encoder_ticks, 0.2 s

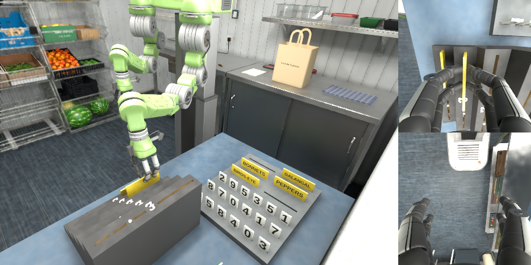R joints -33 -57 94 81 105 165 47, 314 -48 162, 0 0 -100, 0 100 0, 126, tips 18 -74 147, 18 74 147, -18 74 147, -18 -74 147. L joints 22 -4 67 47 41 -136 -63, 499 415 117, -1 18 -98, -2 98 18, 0, tips 18 7 146, 18 -8 145, -18 -8 146, -18 8 146. Torso joints 768. Base. Camera 819 969 678, -61 -60 -52, -71 70 4
1678,1403,3116,2974,3241,3925,2587,126,18,-74,147,18,74,147,-18,74,147,-18,-74,147,2302,2008,2808,2585,2515,500,1326,0,18,7,146,18,-8,145,-18,-8,146,-18,8,146,768,0,0,2048

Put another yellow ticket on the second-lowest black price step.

1678,1404,3116,2973,3241,3925,2587,126,18,-74,147,18,74,147,-18,74,147,-18,-74,147,2348,2044,2805,2531,2596,490,1311,0,18,-8,137,18,15,132,-18,15,132,-18,-16,132,768,0,0,2048
